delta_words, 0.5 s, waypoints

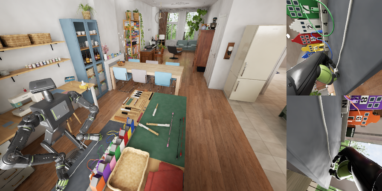R -657 1066 426, -26 61 -75, 94 -2 -34, 11, tips 14 29 125, 15 65 125, 7 44 74, -10 40 66, -21 39 59. L -490 1066 911, 24 63 74, -95 0 32, 7, tips 15 -30 124, 15 -62 124, 7 -44 71, -10 -41 63, -21 -40 57. Base. Camera 1077, -1 51 86, 100 2 0

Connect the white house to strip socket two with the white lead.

R down 2 near 1 tipaway 0 close 11t502508499i501492500m500500500r500500500l500500500 L down 2 tipaway 0 close 7t502473490i504525490m500500496r500500496l501499497 B500500500
